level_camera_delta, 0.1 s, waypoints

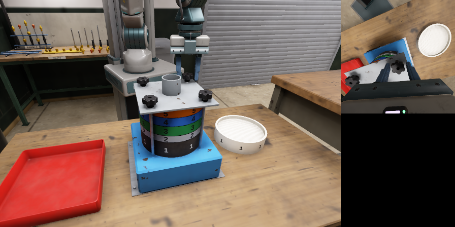R 56 188 573, 0 100 0, 100 0 -1, 45. Base. Camera 461, 0 50 87, 100 -1 0

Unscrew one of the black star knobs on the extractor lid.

R500501500500605501500 B500500500
